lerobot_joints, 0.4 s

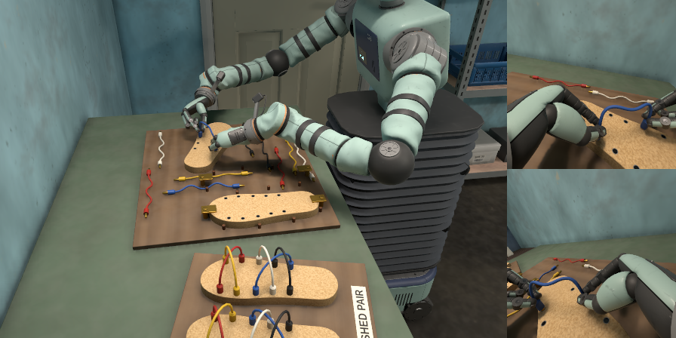R joints 62 19 -37 68 92 -42 43, 619 93 58, -23 87 -45, 97 25 0, 0, tips 14 31 104, 14 43 105, 5 37 60. L joints 42 63 -40 118 33 -56 137, 578 183 60, 40 -68 -61, -87 -50 0, 0, tips 14 -30 104, 14 -43 105, 5 -37 62. Torso joints 172. Base. Camera 593 1162 632, -10 -82 -56, -99 12 0
{"right_j1.pos": 61.9, "right_j2.pos": 18.8, "right_j3.pos": -36.6, "right_j4.pos": 68.1, "right_j5.pos": 91.7, "right_j6.pos": -42.1, "right_j7.pos": 43.3, "right_grip.pos": 0, "right_thumb_x.pos": 13.7, "right_thumb_y.pos": 30.9, "right_thumb_z.pos": 104.2, "right_index_x.pos": 14.5, "right_index_y.pos": 43.0, "right_index_z.pos": 105.2, "right_middle_x.pos": 5.5, "right_middle_y.pos": 36.7, "right_middle_z.pos": 60.3, "left_j1.pos": 42.0, "left_j2.pos": 63.4, "left_j3.pos": -40.4, "left_j4.pos": 117.9, "left_j5.pos": 33.4, "left_j6.pos": -55.5, "left_j7.pos": 136.8, "left_grip.pos": 0, "left_thumb_x.pos": 13.8, "left_thumb_y.pos": -29.6, "left_thumb_z.pos": 104.3, "left_index_x.pos": 14.2, "left_index_y.pos": -42.6, "left_index_z.pos": 105.3, "left_middle_x.pos": 5.0, "left_middle_y.pos": -36.5, "left_middle_z.pos": 61.8, "t1.pos": 171.9, "forward.pos": 0.0, "left.pos": 0.0, "turn_left.pos": 0.0}

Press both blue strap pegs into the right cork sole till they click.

{"right_j1.pos": 61.6, "right_j2.pos": 17.1, "right_j3.pos": -35.9, "right_j4.pos": 64.4, "right_j5.pos": 93.6, "right_j6.pos": -41.9, "right_j7.pos": 38.8, "right_grip.pos": 0, "right_thumb_x.pos": 16.2, "right_thumb_y.pos": 57.3, "right_thumb_z.pos": 91.4, "right_index_x.pos": 19.9, "right_index_y.pos": 16.7, "right_index_z.pos": 90.4, "right_middle_x.pos": 5.5, "right_middle_y.pos": 36.7, "right_middle_z.pos": 56.0, "left_j1.pos": 41.2, "left_j2.pos": 62.0, "left_j3.pos": -41.0, "left_j4.pos": 115.5, "left_j5.pos": 31.6, "left_j6.pos": -53.6, "left_j7.pos": 135.7, "left_grip.pos": 0, "left_thumb_x.pos": 13.1, "left_thumb_y.pos": -36.7, "left_thumb_z.pos": 101.9, "left_index_x.pos": 15.1, "left_index_y.pos": -35.7, "left_index_z.pos": 102.9, "left_middle_x.pos": 5.2, "left_middle_y.pos": -36.5, "left_middle_z.pos": 59.7, "t1.pos": 170.7, "forward.pos": 0.0, "left.pos": 0.1, "turn_left.pos": 0.0}
